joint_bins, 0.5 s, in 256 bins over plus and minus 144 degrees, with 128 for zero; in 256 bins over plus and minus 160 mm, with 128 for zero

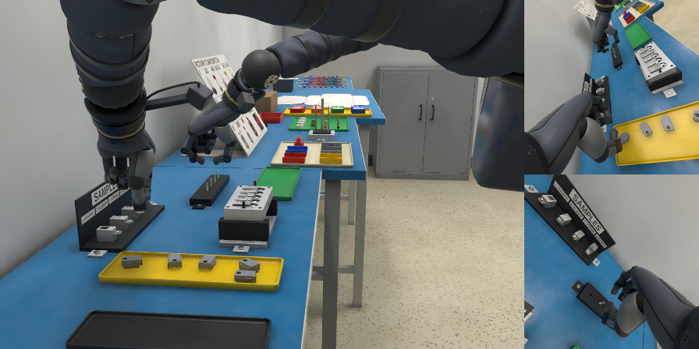R joints 95 35 -109 93 54 -53 48, 642 -144 76, 11 -21 -97, 92 39 2, 6, tips 18 32 107, 18 63 108, 7 43 74, -10 40 66, -21 39 59. L joints 108 47 -124 99 110 -32 -17, 557 166 90, 0 0 -100, -56 83 0, 10, tips 18 -29 107, 17 -65 108, 6 -44 74, -10 -41 66, -21 -39 59. Torso joints 686. Base. Camera 73 739 331, 44 -86 -26, -89 -45 -1

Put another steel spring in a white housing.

125 127 126 121 129 133 124 19 128 128 128 128 128 128 128 128 128 128 128 128 128 128 128 128 128 128 128 128 128 128 28 128 128 128 128 128 128 128 128 128 128 128 128 128 128 128 128 128 128 128
